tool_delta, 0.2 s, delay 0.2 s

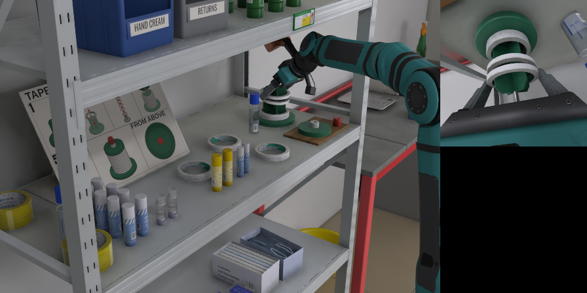R 168 620 1834, -50 74 46, -68 0 -73, 95. Base. Camera 715, 0 40 92, 100 0 0

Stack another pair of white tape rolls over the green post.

R530499533500500500487
